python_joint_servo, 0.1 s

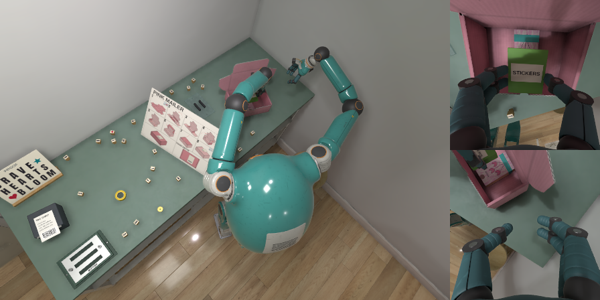R joints 94 81 -49 81 102 -88 49, 595 -340 1016, 23 27 -94, 91 -41 11, 40, tips 0 -29 145, 12 28 147, -12 28 146. L joints 142 8 -124 51 -41 65 -32, 572 -124 921, 15 1 -99, 5 -100 0, 55, tips 0 39 145, 12 -34 147, -12 -34 147. Torso joints 411. Base. Camera -193 411 2133, 36 -22 -91, -27 -95 12
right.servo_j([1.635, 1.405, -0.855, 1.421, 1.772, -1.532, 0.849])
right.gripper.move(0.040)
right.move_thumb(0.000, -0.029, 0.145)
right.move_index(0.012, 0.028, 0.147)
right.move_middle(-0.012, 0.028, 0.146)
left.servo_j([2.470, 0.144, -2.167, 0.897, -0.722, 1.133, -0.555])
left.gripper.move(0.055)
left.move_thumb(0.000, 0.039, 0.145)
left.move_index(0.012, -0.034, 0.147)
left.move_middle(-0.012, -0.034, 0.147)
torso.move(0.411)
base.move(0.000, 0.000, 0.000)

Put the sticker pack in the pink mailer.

right.gripper.move(0.041)
right.move_index(0.012, 0.028, 0.146)
right.move_middle(-0.012, 0.028, 0.147)
left.servo_j([2.460, 0.140, -2.168, 0.889, -0.724, 1.131, -0.559])
left.gripper.move(0.040)
left.move_thumb(0.000, 0.028, 0.144)
left.move_index(0.012, -0.024, 0.146)
left.move_middle(-0.012, -0.025, 0.145)
